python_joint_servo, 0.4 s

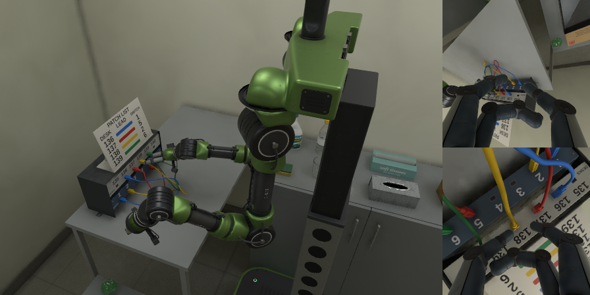R joints -25 6 93 -41 -65 -20, 666 -35 1050, 90 29 -34, -6 83 55, 0, tips 0 -12 145, 12 31 147, -12 -21 97. L joints 37 -6 135 17 -92 -140, 433 340 1135, 35 -50 -79, 57 78 -24, 4, tips 0 21 145, 12 -23 147, -12 22 97. Torso joints 775. Base. Camera -89 918 1998, 31 -74 -60, -92 -39 0
right.servo_j([-0.444, 0.102, 1.628, -0.716, -1.141, -0.352])
right.gripper.move(0.000)
right.move_thumb(0.000, -0.012, 0.145)
right.move_index(0.012, 0.031, 0.147)
right.move_middle(-0.012, -0.021, 0.097)
left.servo_j([0.650, -0.098, 2.358, 0.298, -1.603, -2.446])
left.gripper.move(0.004)
left.move_thumb(0.000, 0.021, 0.145)
left.move_index(0.012, -0.023, 0.147)
left.move_middle(-0.012, 0.022, 0.097)
torso.move(0.775)
base.move(0.000, 0.000, 0.000)

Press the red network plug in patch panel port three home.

right.servo_j([-0.581, 0.380, 1.489, -0.719, -1.748, -0.471])
left.servo_j([0.648, -0.096, 2.356, 0.297, -1.602, -2.444])
left.move_middle(-0.012, 0.021, 0.097)
